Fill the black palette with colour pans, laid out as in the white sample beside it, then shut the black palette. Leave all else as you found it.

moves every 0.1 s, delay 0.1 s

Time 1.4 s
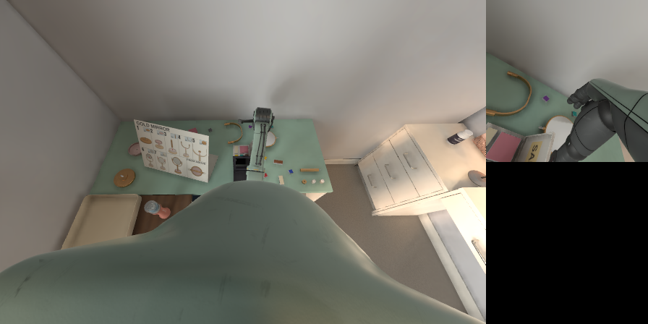C561 R525685404500600500514500599115t519487648i527625649m505626650r484626645e515653292

hold
R501500500
R502500500 B500500502
R502500499 B500500504
R502500499500501500500 B500500505
R504500499 B500500506
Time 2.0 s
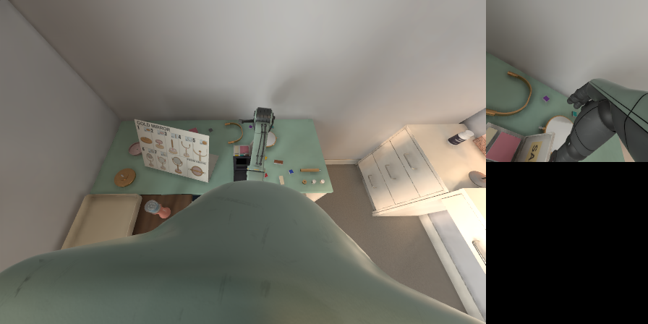C561 R526685404500600500514500599115t519487648i527625649m505626650r484626645e515653292

R506500499500501500500 B500500508
R507500499500501500500 B500500510
R509500499500501500500 B500500512
R511500499500502500500 B500500513
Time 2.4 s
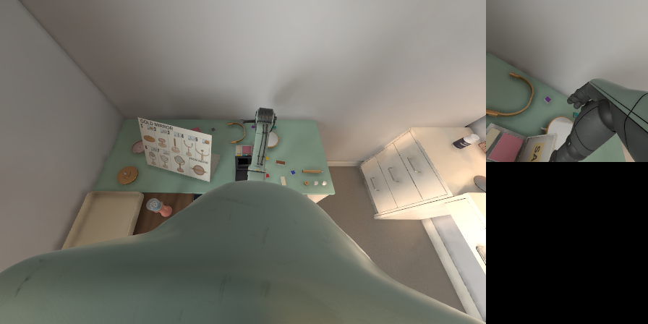C561 R528685404500600500515500599115t519487648i527625649m505626650r484626645e516653292

R513500498500503500500 B500500514
R515500497 B500500515
R517500497500502500500 B500500517
R519500497500503500500 B500500518
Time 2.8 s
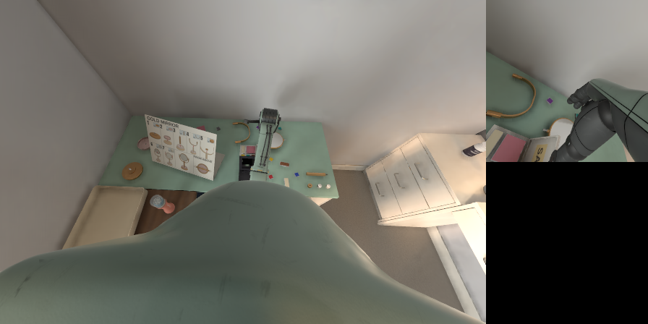C561 R534686403500600500518500598115t519487648i527625649m505626650r484626645e518653292

R520499496500504500500 B500500519
R521499495500504499500 B500500519
R522500495500504499500 B500500520
R523500494500504500500 B500500521
